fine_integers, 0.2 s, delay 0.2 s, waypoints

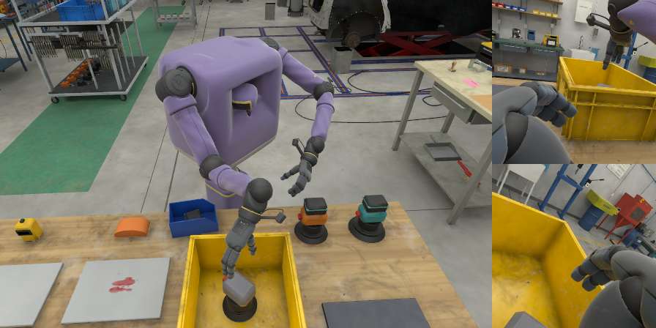R 547 -473 1099, 12 -17 -98, 3 -98 17, 83, tips 17 -11 104, 26 92 107, 7 92 107. L 432 -92 1064, -37 -70 -62, -81 56 -15, 83, tips 17 11 104, 26 -92 107, 7 -92 107. Camera 908 -836 1828, -54 58 -61, 74 67 -1
54699,-47263,109945,29671,625,1723,8260,1704,-1094,10374,2632,9223,10664,718,9223,10664,43227,-9241,106378,10044,-21018,6778,8260,1730,1125,10410,2632,-9192,10653,718,-9192,10653

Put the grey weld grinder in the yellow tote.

54721,-47150,111188,29641,604,1687,8260,1710,-1103,10370,2632,9205,10663,718,9204,10672,43214,-9237,106384,10051,-21020,6771,8260,1729,1219,10350,2632,-9263,10661,718,-9183,10653
